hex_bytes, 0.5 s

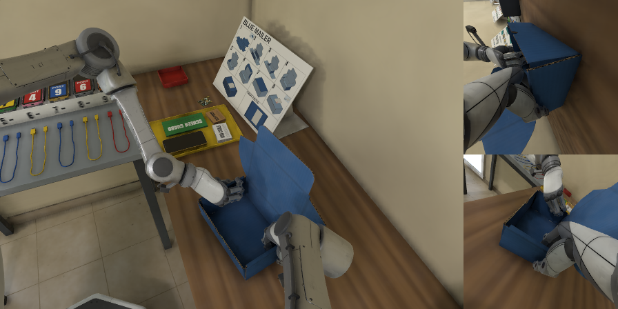R 108 756 348, 1 100 0, -48 0 88, 14, tips 16 35 134, 25 65 135, 7 66 135, -11 67 132. L 8 737 545, 66 49 57, -61 -10 79, 7, tips 16 -34 135, 23 -57 135, 6 -55 134, -11 -44 124. Base. Camera 795, 0 74 68, 100 1 0

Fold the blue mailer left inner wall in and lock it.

7FD806807800800800DFD8008008008008008007F48048008008008007A98187DD800800800FF6800800800800800800800800800800800800800800800
